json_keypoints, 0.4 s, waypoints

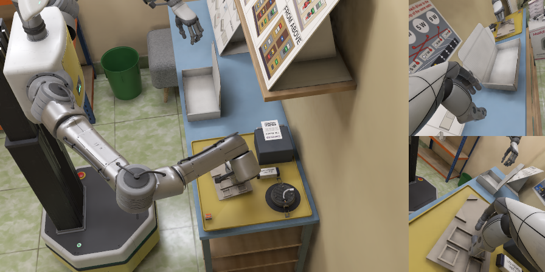R 600 -341 839, 0 5 -100, -10 99 5, 5, tips 17 36 122, 19 66 124, 7 47 80, -11 43 72. L 543 305 934, 5 -7 -100, -63 77 -9, 40, tips 14 -23 134, 25 -79 136, 6 -79 136, -11 -79 132. Base. Camera 455 -1254 2170, 5 64 -77, 99 -15 -6
{"right": {"points": [599.6, -346.8, 958.4, 600.8, -353.5, 838.0, 598.3, -329.1, 839.1], "thumb": [17.2, 35.7, 122.3], "index": [18.8, 65.9, 123.9], "middle": [6.5, 47.1, 80.4], "ring": [-10.8, 43.0, 71.6]}, "left": {"points": [536.7, 313.2, 1053.9, 524.1, 327.8, 931.7, 561.9, 281.6, 937.0], "thumb": [14.0, -22.6, 134.2], "index": [25.1, -78.8, 135.6], "middle": [6.2, -78.6, 135.5], "ring": [-11.2, -79.2, 131.6]}, "base": [0.0, 0.0, 0.000]}

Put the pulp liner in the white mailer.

{"right": {"points": [600.6, -347.1, 936.0, 600.9, -353.4, 815.5, 598.4, -328.9, 816.8], "thumb": [17.6, 36.0, 122.4], "index": [18.7, 65.2, 123.9], "middle": [6.4, 47.1, 80.4], "ring": [-10.8, 42.8, 71.1]}, "left": {"points": [535.7, 313.3, 1054.4, 523.2, 327.8, 932.2, 561.0, 281.6, 937.5], "thumb": [14.1, -23.0, 134.4], "middle": [6.9, -78.1, 135.3], "ring": [-11.1, -79.3, 131.6]}, "base": [0.0, -0.1, 0.000]}
